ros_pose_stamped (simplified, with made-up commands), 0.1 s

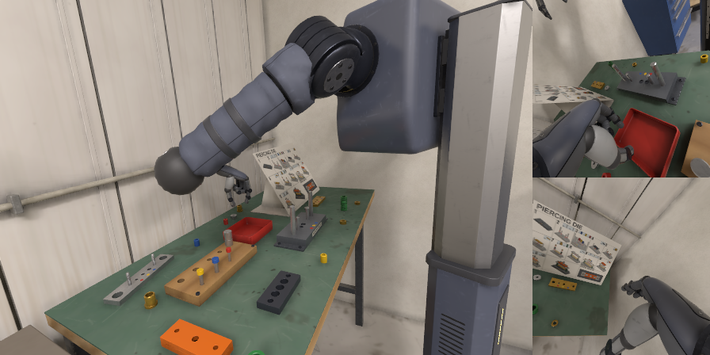R 378 -447 1212, 0 0 -100, 100 0 0, 96, tips 15 -12 123, 21 106 124, 4 106 125, -13 107 122, -28 104 102. L 482 174 951, 0 0 -100, 18 98 0, 20, tips 15 -22 125, 15 -72 126, 6 -43 74, -10 -40 66, -21 -39 60. Base. Camera -240 598 1206, 78 -59 -21, -62 -78 -8
right_pose: {position: {x: 0.3777, y: -0.4475, z: 1.2123}, orientation: {x: -0.707, y: -0.707, z: 0.000, w: 0.000}}
right_gripper: {position: 0.0960}
right_thumb: {thumb_x: 0.0149, thumb_y: -0.0120, thumb_z: 0.1231}
right_index: {index_x: 0.0211, index_y: 0.1057, index_z: 0.1242}
right_middle: {middle_x: 0.0039, middle_y: 0.1063, middle_z: 0.1253}
right_ring: {ring_x: -0.0125, ring_y: 0.1067, ring_z: 0.1216}
right_little: {little_x: -0.0282, little_y: 0.1044, little_z: 0.1022}
left_pose: {position: {x: 0.4816, y: 0.1736, z: 0.9509}, orientation: {x: -0.090, y: -0.996, z: 0.000, w: 0.002}}
left_gripper: {position: 0.0201}
left_thumb: {thumb_x: 0.0151, thumb_y: -0.0225, thumb_z: 0.1247}
left_index: {index_x: 0.0147, index_y: -0.0720, index_z: 0.1259}
left_middle: {middle_x: 0.0061, middle_y: -0.0431, middle_z: 0.0735}
left_ring: {ring_x: -0.0096, ring_y: -0.0404, ring_z: 0.0660}
left_little: {little_x: -0.0213, little_y: -0.0393, little_z: 0.0599}
base: {forward: 0.0000, left: 0.0000, turn_left: 0.000}

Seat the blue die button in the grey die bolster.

right_pose: {position: {x: 0.3778, y: -0.4478, z: 1.2121}, orientation: {x: -0.707, y: -0.707, z: 0.000, w: 0.000}}
left_pose: {position: {x: 0.5005, y: 0.2233, z: 0.9418}, orientation: {x: -0.029, y: -1.000, z: 0.000, w: 0.002}}
left_gripper: {position: 0.0204}
left_thumb: {thumb_x: 0.0153, thumb_y: -0.0222, thumb_z: 0.1247}
left_index: {index_x: 0.0146, index_y: -0.0714, index_z: 0.1259}
left_middle: {middle_x: 0.0057, middle_y: -0.0437, middle_z: 0.0733}
left_ring: {ring_x: -0.0096, ring_y: -0.0405, ring_z: 0.0661}
left_little: {little_x: -0.0212, little_y: -0.0393, little_z: 0.0599}
base: {forward: -0.0002, left: 0.0000, turn_left: 0.000}
